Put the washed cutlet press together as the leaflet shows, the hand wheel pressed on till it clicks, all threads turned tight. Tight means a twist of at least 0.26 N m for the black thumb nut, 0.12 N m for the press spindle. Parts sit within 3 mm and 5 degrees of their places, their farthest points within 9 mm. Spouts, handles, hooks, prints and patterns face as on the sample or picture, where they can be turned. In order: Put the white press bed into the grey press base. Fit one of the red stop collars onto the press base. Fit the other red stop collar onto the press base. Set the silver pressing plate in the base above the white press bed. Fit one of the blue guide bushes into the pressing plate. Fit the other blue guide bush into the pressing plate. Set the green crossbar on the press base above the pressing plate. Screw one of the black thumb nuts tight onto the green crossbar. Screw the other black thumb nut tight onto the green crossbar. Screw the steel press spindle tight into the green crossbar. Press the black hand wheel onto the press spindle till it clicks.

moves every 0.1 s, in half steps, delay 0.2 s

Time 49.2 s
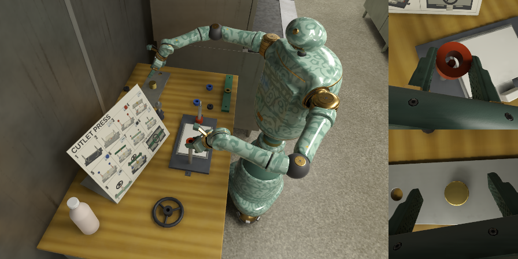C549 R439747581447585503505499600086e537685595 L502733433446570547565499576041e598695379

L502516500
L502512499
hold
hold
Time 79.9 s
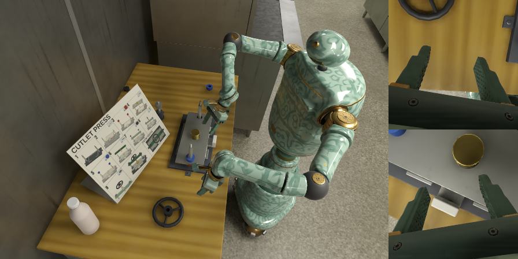C549 R524747470458589481458499591065e553669546 L514736379467594511528499596058e602684353

R535506604500518498500e529494582
R533506605500518498500e535492581
R528506608502518500500
R520508608502518500504
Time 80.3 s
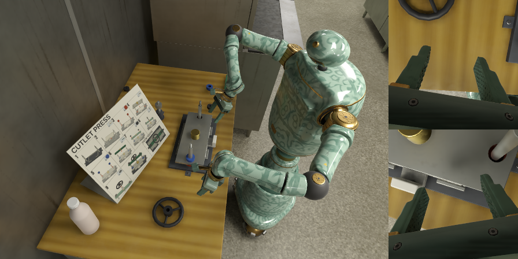C549 R532748491456589486469499595069e558668564 L514736379467594511528499596058e602684353

R514506609500518498500
R509508610500518498500
R503506608502516500500e578534592
R497506611502516500504e587548586
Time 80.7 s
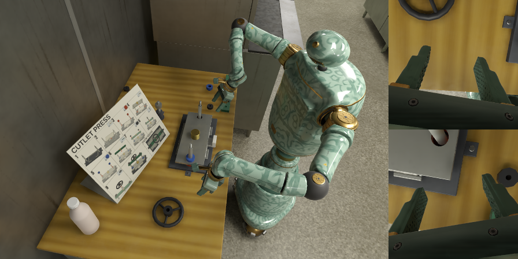C549 R536750511455589491480499598073e569669583 L514736379467594511528499596058e602684353

R492506612502518500500e595548574
R490506611502518500500
R491504607500518500500
R491504609500518500504
